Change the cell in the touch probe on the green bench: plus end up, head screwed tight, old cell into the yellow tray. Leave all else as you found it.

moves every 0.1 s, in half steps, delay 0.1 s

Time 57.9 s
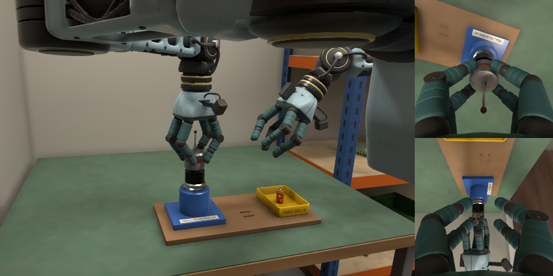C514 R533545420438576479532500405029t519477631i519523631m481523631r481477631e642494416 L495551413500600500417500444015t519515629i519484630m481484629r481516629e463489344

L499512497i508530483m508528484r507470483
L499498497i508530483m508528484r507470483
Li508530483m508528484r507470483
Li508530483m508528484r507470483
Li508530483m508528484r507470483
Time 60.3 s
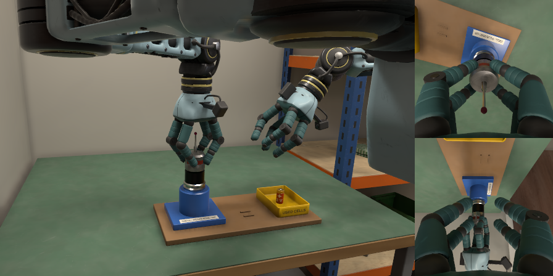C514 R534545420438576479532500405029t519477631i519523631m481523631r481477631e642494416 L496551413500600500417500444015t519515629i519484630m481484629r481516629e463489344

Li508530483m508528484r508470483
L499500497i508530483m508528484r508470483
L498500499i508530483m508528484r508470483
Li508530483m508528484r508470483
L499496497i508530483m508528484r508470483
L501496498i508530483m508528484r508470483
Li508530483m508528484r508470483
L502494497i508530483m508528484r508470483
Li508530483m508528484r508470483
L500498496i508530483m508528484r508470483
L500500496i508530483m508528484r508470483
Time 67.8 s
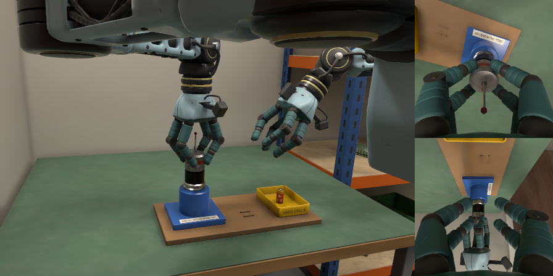C514 R534545421438576479532500405029t519477631i519523631m481523631r481477631e642494416 L496551413500600500417500444015t519515629i519484630m481484629r481516629e463490343

L498500499i508530483m508528485r508471483
L498502499i508530483m508528484r508471483
Li508530483m508528484r508470483
L498504499i508529483m508528485r508470483
L498504496i508529483m508528485r508470483
L493504496i508529483m508528485r508470483
L492502497i508529483m508528484r508470482
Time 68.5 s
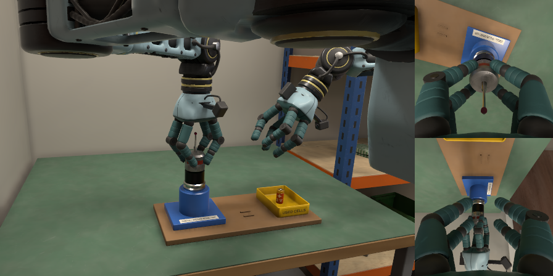C514 R534545420438576479532500405029t519477631i519523631m481523631r481477631e642494416 L496552413500600500417500444015t519515629i519484630m481484629r481516629e463490344

L496500500i508530483m508528484r508471483
L498500499i508530483m508528484r508471483
L500502500i508530483m508528485r508471483
L498504499i508529483m508528485r508471483
Li508529483m508528485r508470483
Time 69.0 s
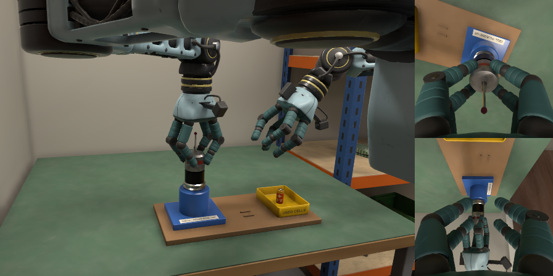C514 R534545420438576479532500405029t519477631i519523631m481523631r481477631e642494416 L496552413500600500417500444015t519516629i519484630m481484629r481516629e463490344

Li508529483m508528485r508471483
L497502501i508529483m508528485r508471483
L494502501i508529483m508528485r508471483
L493500503i508529483m508528485r508471483
L493498503i508529483m508528485r508471483
L499498502i508530483m508528485r508471483
L500500500i508530483m508528485r508471483
L500502500i508529483m508528485r508471483
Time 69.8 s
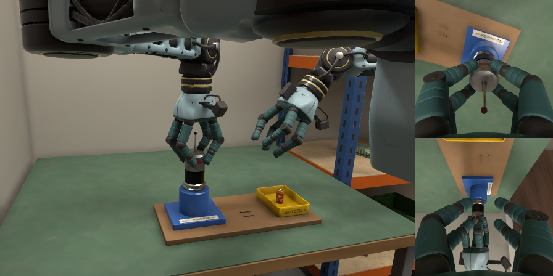C514 R534545420438576479532500405029t519477631i519523631m481523631r481477631e642494416 L496551413500600500417500444015t519516629i519484630m481484629r481516629e463490344

Li508529483m508528485r508470483
L501504498i508529483m508528485r508471483
L500504500i508529483m508528484r508471483
L501502503i508529483m508528484r508470482
L499500502i508529483m508528484r508470482
L500500500i508529483m508528485r508470483
L499502497i508529483m508528485r508471483
Li508529483m508528485r508471483
Li508529483m508528484r508470482
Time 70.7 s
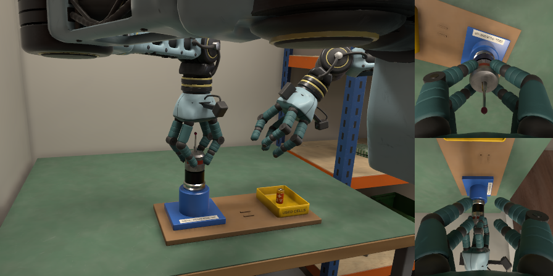C514 R533545420438576479532500405029t519477631i519523631m481523631r481477631e642494416 L496552413500600500417500444015t519516629i519484629m481484629r481516629e463490344

L500502500i508529483m508528484r508470482
L503500502i508529483m508528484r508471483
L502500504i508529483m508528485r508471483
L502498504t497483492i508529483m508528484r508470482
L503496502i508529483m508528484r508470482
L503498499i508529483m508528484r508470482
L504500498i508529483m508528484r508470482
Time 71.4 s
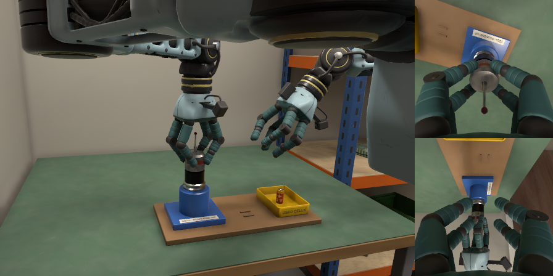C514 R533545420439576479532500405029t519477631i519523631m481523631r481477631e642494416 L496551413500600500417500444015t519516629i519484629m481485629r481516629e463490344

Li508529483m508528484r508470482
L504502498i508529483m508528484r508470482
L503504499i508529483m508528484r508470482
L504502500i508529484m508528485r508470483
L506500501i508529484m508528485r508470483
L507498500i508529484m508528485r508470483
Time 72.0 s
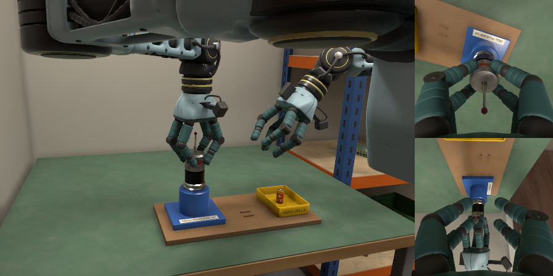C514 R533545420438576479532500405029t519477631i519523631m481523631r481477631e642494416 L496552413500600500417500444015t519516629i519485629m481485629r481516629e463490344

L504500498i508529484m508528485r508470483
Li508529484m508528485r508470483
L502502497i508529483m508528484r508470482
Li508529483m508528484r508470482
L504504498i508529484m508528485r508470483
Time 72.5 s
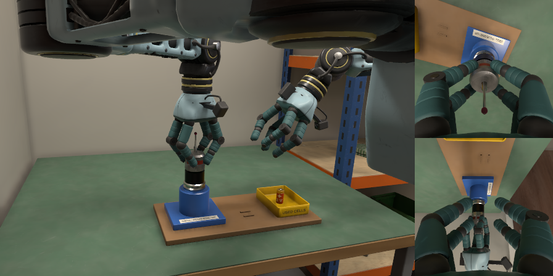C514 R533545420438576479532500405029t519477631i519523631m481523631r481477631e642494416 L496552413500600500417500444015t519516629i519485629m481484629r481516629e463490344

L507502497i508529484m508528485r508470483
L505500496i508529484m508528485r508470483
L502500497i508529484m508528485r508470483
Li508529484m508528485r508470483
L502502497i508529483m508528484r508470482
Li508529483m508528484r508470482
Li508529484m508528485r508470483
L503500495i508529484m508528485r508470483
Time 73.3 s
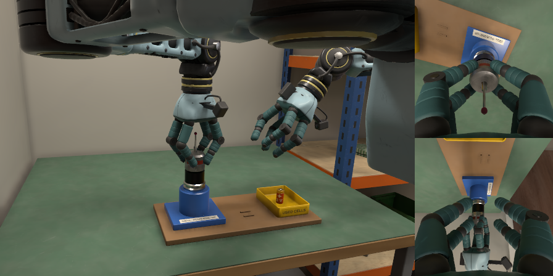C514 R533545420438576479532500405029t519477631i519523631m481523631r481477631e642494416 L496552413500600500417500444015t519516629i519485629m481484629r481516629e463490344

Li508529484m508528485r508470483
L504500498i508529483m508528484r508470482
L502502497i508529483m508528484r508470482
Li508529484m508528485r508470483
L501504498i508529484m508528485r508470483
L502502497i508529484m508528485r508470483
L503500495i508529484m508528485r508470483
Li508529484m508528485r508470483
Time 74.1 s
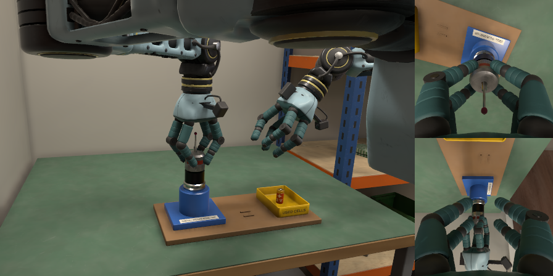C514 R534545420438576479532500405029t519477631i519523631m481523631r481477631e642494416 L496552413500600500417500444015t519516629i519485629m481484629r481516629e463490344

L502502497i508529483m508528484r508470482
Li508529483m508528484r508470482
Li508529484m508528485r508470483
L502504497i508529484m508528485r508470483
L501502494i508529484m508528485r508470483
L501500494i508529484m508528485r508470483
L500500496i508529483m508528484r508470482
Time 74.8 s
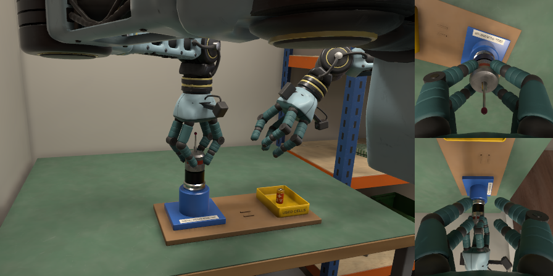C514 R533545420438576479532500405029t519477631i519523631m481523631r481477631e642494416 L496552413500600500417500444015t519516629i519485629m481484629r481516629e463490344

Li508529483m508528484r508470482
L499502497i508529484m508528485r508470483
Li508529484m508528485r508470483
Li508529484m508528485r508470483
L499502494i508529483m508528484r508470482
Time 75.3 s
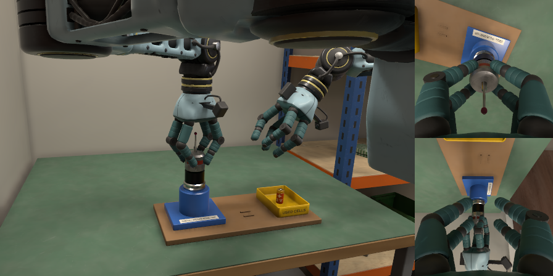C514 R534545420438576479532500405029t519477631i519523631m481523631r481477631e642494416 L496552413500600500417500444015t519516629i519485629m481484629r481516629e463490344

L498500492i508529483m508528484r508470482
L499500490i508529483m508528484r508470482
L497496489t498483493i508529484m508528484r508471483
L498498496i508529484m508528484r508471483
Li508529484m508529484r508471483
L498500499i508529483m508529484r508471483
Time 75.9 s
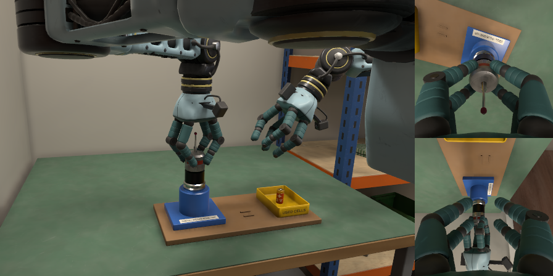C514 R534545421438576479532500405029t519477631i519523631m481523631r481477631e642494416 L496551413500600500417500444015t519516629i519484630m481484629r481516629e462490343

L499502497i508529483m508528484r508471483
L498504496i508529483m508528484r508471483
Li508529484m508528484r508471483
Li508529483m508528484r508471483
L497504493i508529483m508528484r508471483
L495502492i508529483m508528484r508471483
Li508529483m508528484r508471483
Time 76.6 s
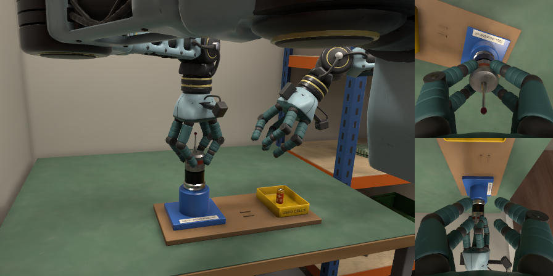C514 R534545420438576479532500405029t519477631i519523631m481523631r481477631e642494416 L496552413500600500417500444015t519516629i519484629m481484629r481516629e463490343

Li508529483m508529484r508471483
Li508529483m508529484r508471483
Li508529483m508529484r508471483
Li508529483m508529484r508471483
L498498496i508529483m508529484r508471483
L498496496i508529483m508529484r508471483
L497494493i508529483m508529484r508471483
L495486492i508529483m508529484r508471483
L495476492i508529483m508529484r508471483
L495470492i508529483m508529484r508471483
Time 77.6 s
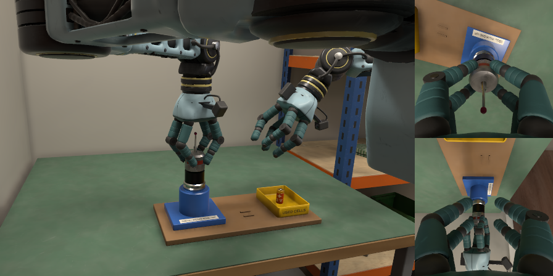C514 R534545421438576479532500405029t519477631i519523631m481523631r481477631e642494416 L496551413500600500417500444015t519515629i519484630m481484629r481516629e463490343

L497466493i508529483m508529484r508471483
L500468496t500482491i500529484m500528485r500472485
hold
L502496501
hold
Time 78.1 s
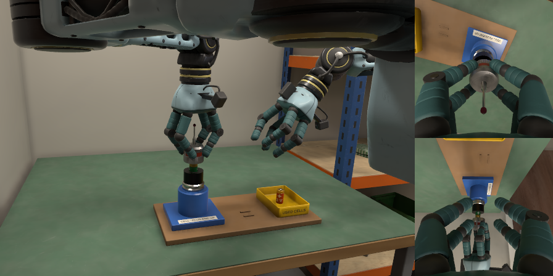C514 R534545420438576479532500405029t519477631i519523631m481523631r481477631e642494416 L495547412500600500417500444015t520515629i519484630m481484629r481516629e462488343

hold
hold
hold
hold
L500500500
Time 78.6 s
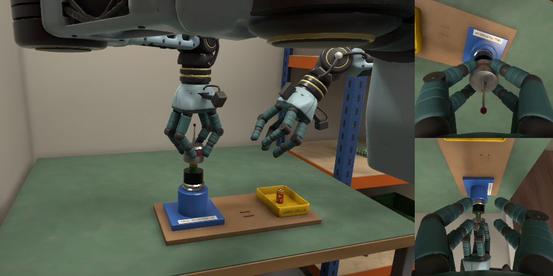C514 R533545420438576479532500405029t519477631i519523631m481523631r481477631e642494416 L495547412500600500417500444015t520515629i519484630m481484629r481516629e462488343

L503504502
L503506502
L505508503
L503510502
L503512499
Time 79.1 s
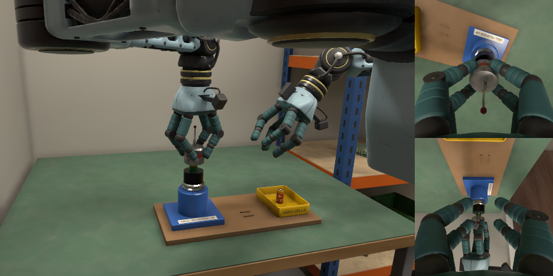C514 R533545420438576479532500405029t519477631i519523631m481523631r481477631e642494416 L495548413500600500417500444015t520515629i519484630m481484629r481516629e463488343

L501512498
L501496498
hold
hold
hold
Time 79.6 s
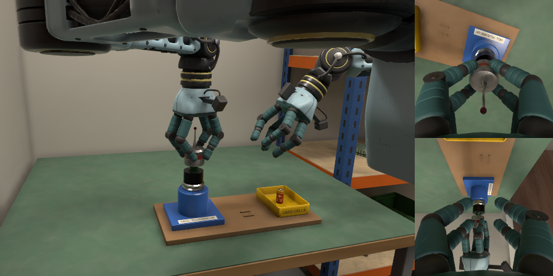C514 R533545421438576479532500405029t519477631i519523631m481523631r481477631e642494416 L495549413500600500417500444015t520515629i519484630m481484629r481516629e463489344

hold
L501498498t498483493i501529484m501528485r501472485
hold
L501494498
L501490498i501529484m501528485r501471485
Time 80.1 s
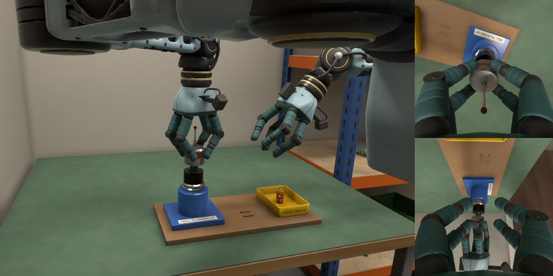C514 R533545420438576479532500405029t519477631i519523631m481523631r481477631e642494416 L495548413500600500417500444015t520515629i519484630m481485629r481516629e463489344

L502486497i501529484m501528485r501471485
L502486497i501529484m501528485r501471485
Li501529484m501528485r501471484
L501494498i501529484m501528485r501471484
Li501529484m501528485r501471484
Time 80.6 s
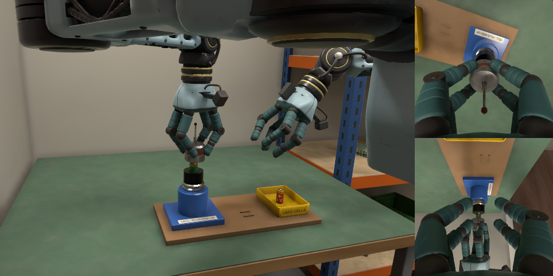C514 R533545420438576479532500405029t519477631i519523631m481523631r481477631e642494416 L496547413500600500417500444015t520515629i519484630m481485629r481516629e463488344

Li502529484m502528485r502471484
Li502529484m502528485r502471484
Li502529484m502528485r502471484
Li502529484m502528485r502471484
L501502498i502529483m502528485r502471484
L501506498i502529483m502528485r502471484
L502510497i502529484m502528485r502471484
L502510497i502529484m502528485r502471484
L500512496i502529484m502528485r502471484
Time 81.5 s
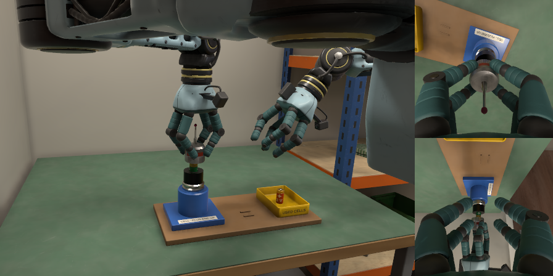C514 R533545420438576479532500405029t519477631i519523631m481523631r481477631e642494416 L496548413500600500417500444015t520515629i519484629m481485629r481516629e463488344

L499512497i502529484m502528485r502471484
L501498498i502529484m502528485r502471484
Li502529484m502528485r502471484
Li502529484m502528485r502471484
Li502529484m502528485r502471484
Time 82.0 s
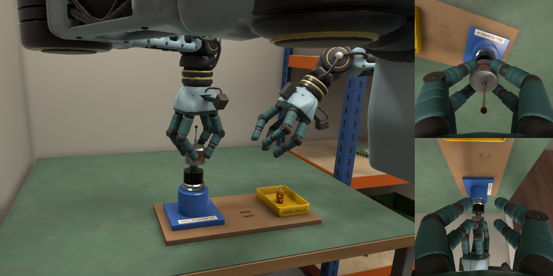C514 R534545420438576479532500405029t519477631i519523631m481523631r481477631e642494416 L496548413500600500417500444015t520515629i519484630m481485629r481516629e463489344

Li502529484m502528485r502471484
Li502529484m502528485r502471484
L499498497t498483493i502529484m502528485r502471484
L499496497i502529484m502528485r502471484
L499492497i502529484m502528485r502471484
L501490498i502529484m503528485r502471484
L501488498i503529483m503528485r503471484
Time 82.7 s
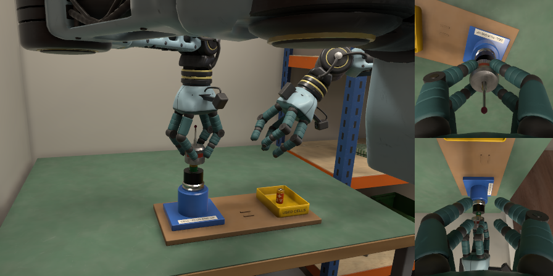C514 R533545420438576479532500405029t519477631i519523631m481523631r481477631e642494416 L496548413500600500417500444015t520515629i519484630m481485629r481516629e463489344

Li503529483m503528485r503471484
Li503529484m503528485r503471484
Li503529484m503528485r503471484
Li503529484m503528485r503471484
Li503529484m503528485r503471484
Li503529484m503528485r503471484
Li503529484m503528485r503471484
L499500494i503529484m503528485r503471484
L499504494i503529484m503528485r503471484
L497508493i503529484m503528485r503471484
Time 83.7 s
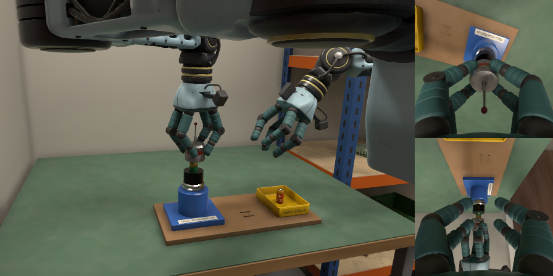C514 R533545420438576479532500405029t519477631i519523631m481523631r481477631e642494416 L496547413500600500417500444015t520515629i519484630m481485629r481516629e463488344

L499510494i503529484m503528485r503471484
L499510494i503529484m503528485r503471484
L499512497i503529484m503528485r503471484
L499512497t497483493i503529484m503528485r503471484
L501512498i503529484m503528485r503471484
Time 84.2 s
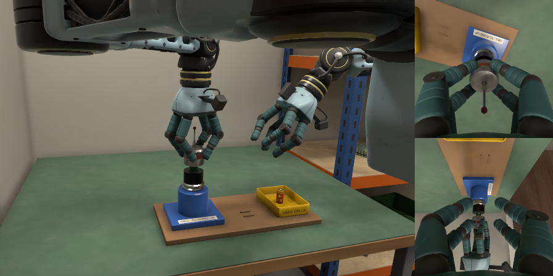C514 R533545420438576479532500405029t519477631i519523631m481523631r481477631e642494416 L495549412500600500417500444015t520515629i519484630m481485629r481516629e462489343

L501512498i503529484m503528485r503471484
L501512498i503529484m503528485r503471484
L501510498i503529484m503528485r503471484
L501508498i503529484m503528485r503471484
L501498498i503529484m503528485r503471484
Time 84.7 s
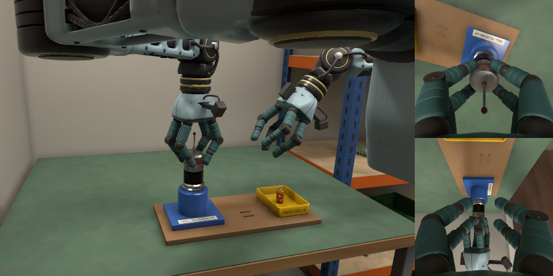C514 R533545420438576479532500405029t519477631i519523631m481523631r481477631e642494416 L495551412500600500417500444015t519516629i519484629m481484629r481516629e463490343

Li503529484m503528485r503471484
Li503529484m503528485r503471484
Li503529484m503528485r503471484
Li503529484m503528485r503471484
Li503529484m504528485r503471484
L501498498500502500500i503529484m504528485r503471484
L501498498500516500500i504529484m504528485r503471484
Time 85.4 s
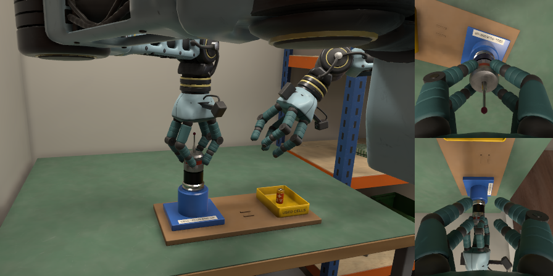C514 R533545420438576479532500405029t519477631i519523631m481523631r481477631e642494416 L495551412500600500417500444015t519516629i519484629m481484629r481516629e463490343

L501500498502536501500i504529484m504528485r504471484
L501500498502574501500i504529484m504528485r504471484
L501500498502612501500i504529484m504528485r504471484
L501500498500638500500i504529484m504528485r504471484
L501500498500650500500i504529484m504528485r504471484
